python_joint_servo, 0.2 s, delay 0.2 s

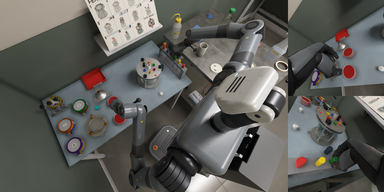R joints 34 101 -66 95 145 -34 -71, 460 -496 156, 1 0 -100, 76 65 1, 15, tips 17 30 124, 25 61 125, 6 63 124, -13 40 67. L joints 9 27 -34 133 1 -97 45, 475 131 244, 1 1 -100, -100 -3 -1, 37, tips 17 -20 124, 26 -73 125, 6 -73 125, -13 -40 66. Torso joints 784. Base. Camera 180 229 1043, 27 -30 -92, -77 -64 -2
right.servo_j([0.592, 1.767, -1.152, 1.651, 2.526, -0.593, -1.243])
right.gripper.move(0.015)
right.move_thumb(0.017, 0.030, 0.124)
right.move_index(0.025, 0.061, 0.125)
right.move_middle(0.006, 0.063, 0.124)
right.move_ring(-0.013, 0.040, 0.067)
left.servo_j([0.156, 0.474, -0.591, 2.323, 0.025, -1.686, 0.793])
left.gripper.move(0.037)
left.move_thumb(0.017, -0.020, 0.124)
left.move_index(0.026, -0.073, 0.125)
left.move_middle(0.006, -0.073, 0.125)
left.move_ring(-0.013, -0.040, 0.066)
torso.move(0.784)
base.move(0.000, 0.000, 0.000)

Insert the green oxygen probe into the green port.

right.gripper.move(0.014)
right.move_thumb(0.017, 0.029, 0.124)
right.move_index(0.025, 0.062, 0.125)
right.move_middle(0.006, 0.055, 0.125)
right.move_ring(-0.013, 0.041, 0.066)
left.move_index(0.026, -0.074, 0.125)
left.move_ring(-0.013, -0.040, 0.067)
